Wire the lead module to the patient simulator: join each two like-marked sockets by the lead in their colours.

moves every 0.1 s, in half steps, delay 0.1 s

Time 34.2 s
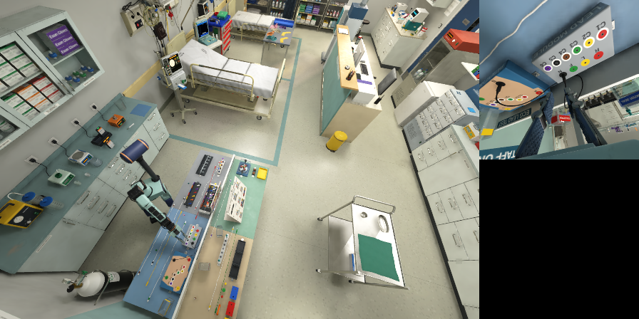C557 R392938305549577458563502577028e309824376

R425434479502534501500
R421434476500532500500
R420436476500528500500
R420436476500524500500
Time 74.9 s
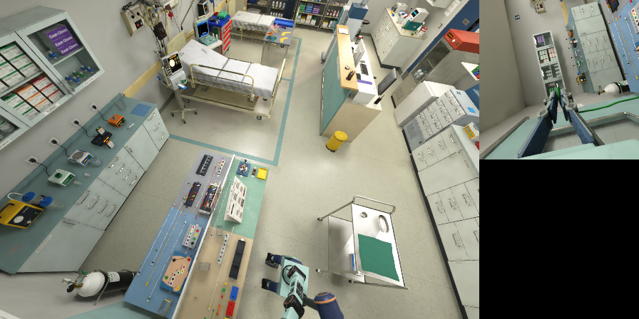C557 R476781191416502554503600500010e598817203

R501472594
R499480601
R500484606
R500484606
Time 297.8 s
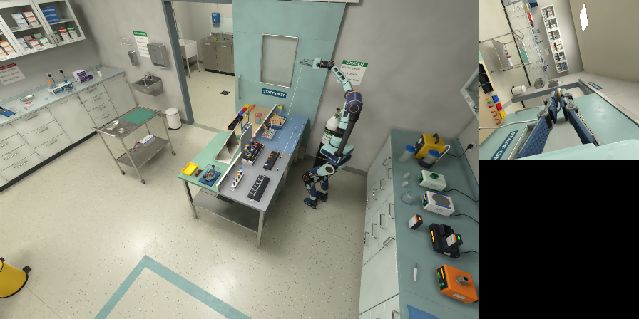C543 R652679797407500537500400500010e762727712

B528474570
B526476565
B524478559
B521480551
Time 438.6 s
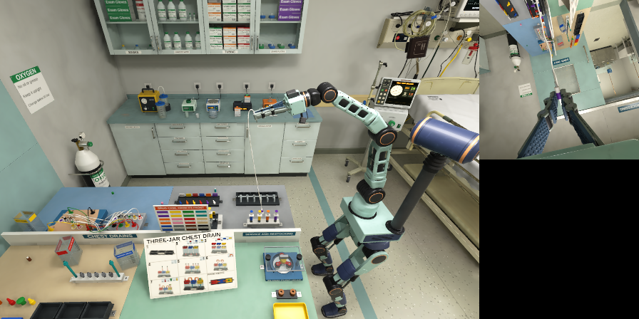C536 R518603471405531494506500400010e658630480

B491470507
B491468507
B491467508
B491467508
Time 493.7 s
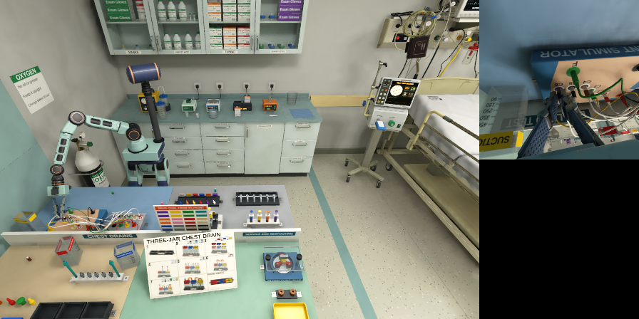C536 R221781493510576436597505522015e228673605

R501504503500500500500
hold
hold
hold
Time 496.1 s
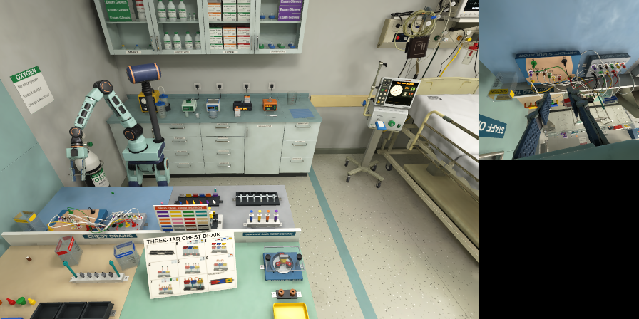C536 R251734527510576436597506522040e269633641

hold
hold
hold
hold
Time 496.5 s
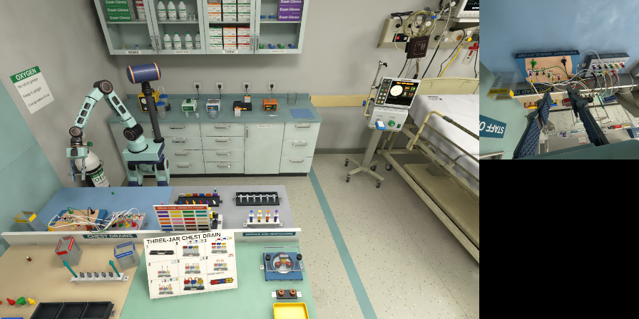C536 R251734527510576436597505522040e269633641

hold
hold
hold
hold
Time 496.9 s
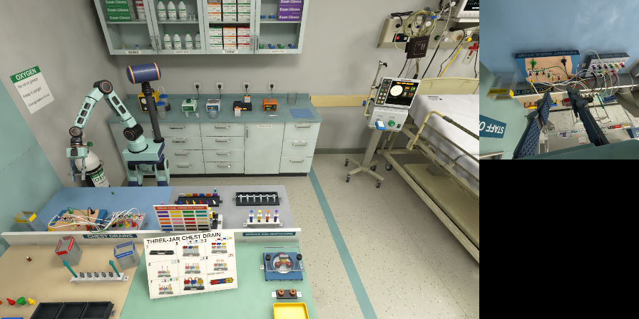C536 R251734526510576436597505522040e269633641

hold
hold
hold
hold
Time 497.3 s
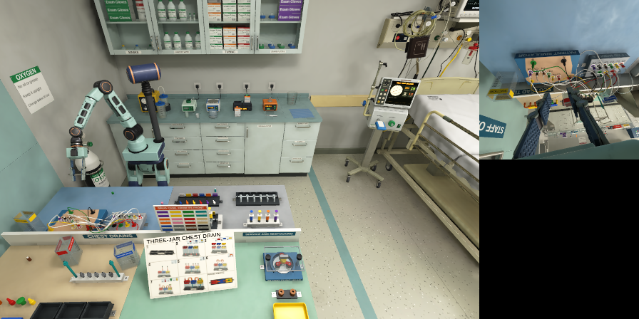C536 R251734526510576436597505522040e269633641

done
